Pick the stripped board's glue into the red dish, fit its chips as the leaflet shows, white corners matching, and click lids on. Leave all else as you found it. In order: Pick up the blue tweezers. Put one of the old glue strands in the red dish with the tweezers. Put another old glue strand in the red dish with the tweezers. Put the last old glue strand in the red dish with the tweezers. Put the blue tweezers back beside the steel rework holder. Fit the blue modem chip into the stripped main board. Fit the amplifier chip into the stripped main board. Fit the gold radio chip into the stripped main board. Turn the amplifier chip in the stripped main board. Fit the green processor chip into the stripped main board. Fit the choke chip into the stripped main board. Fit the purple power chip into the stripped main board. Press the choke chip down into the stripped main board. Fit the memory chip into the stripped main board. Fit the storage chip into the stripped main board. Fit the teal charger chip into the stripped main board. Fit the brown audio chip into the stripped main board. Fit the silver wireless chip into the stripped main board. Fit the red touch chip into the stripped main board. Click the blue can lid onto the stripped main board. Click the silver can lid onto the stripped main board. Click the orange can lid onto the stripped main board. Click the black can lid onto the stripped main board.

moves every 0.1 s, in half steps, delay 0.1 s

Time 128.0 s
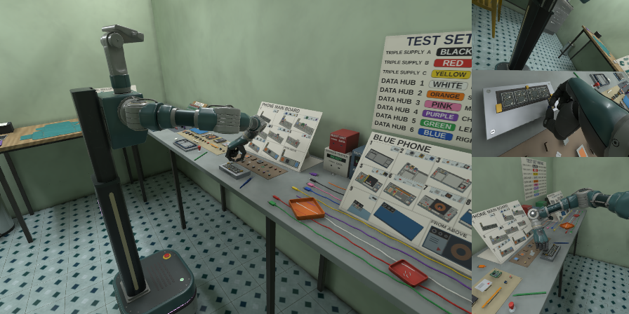C523 R491631544496600499404497528000t517535606i519556608m507543571r490540563l478540557e485559471

R475500494502566499500
R474500495502566499500
R472498494502566499500
R472500494502564499500
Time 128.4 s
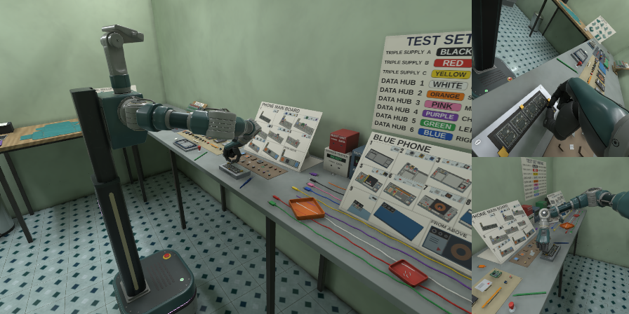C523 R486631543497600501427497568000t517535606i519556608m507543571r490540563l478540557e480558456

R475500494503560501500
R482506497501540502500
R487510499500518500500
hold
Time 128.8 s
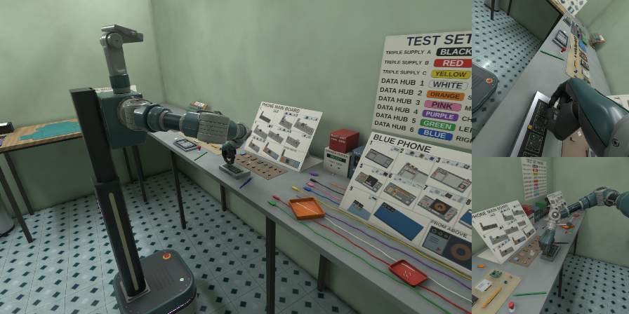C523 R483632542497600503450496586000t517535606i519556608m507543571r490540563l478540557e476558448

hold
hold
hold
R498502501500504500500
R500504500500510500500
